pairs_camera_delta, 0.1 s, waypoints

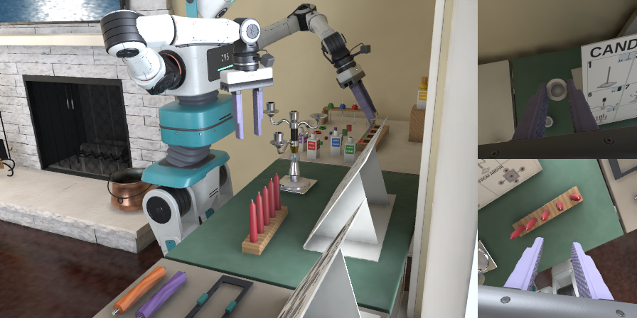R 26 -70 1217, 4 94 34, -88 20 -44, 44. L 431 -145 1504, 48 87 6, -47 32 -82, 28. Base. Camera 1426, -5 -94 -34

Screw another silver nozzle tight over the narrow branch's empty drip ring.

R: position x=+0 y=+0 z=+0 rotation rx=+0.2 ry=+0.0 rz=+0.1 | L: position x=-33 y=-28 z=-9 rotation rx=-0.2 ry=-8.6 rz=-2.6 grip=-10 | base forward=+0 left=+0 turn_left=+0.0
